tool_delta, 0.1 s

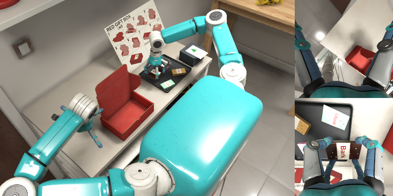R 26 929 971, -1 100 0, -99 -1 -13, 72, tips 0 -44 123, 44 0 123, 0 41 123, -41 0 123. L -269 778 506, -29 93 23, -71 -37 60, 126, tips 0 105 99, 104 0 100, 0 -102 102, -103 0 102. Base. Camera 1901, -1 76 64, 100 2 0

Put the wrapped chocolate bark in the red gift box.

R550500491500500502485t500509499i484500497m500485497r515500497 L500500500t500500500i502500498m500497496r498500497 B500500500
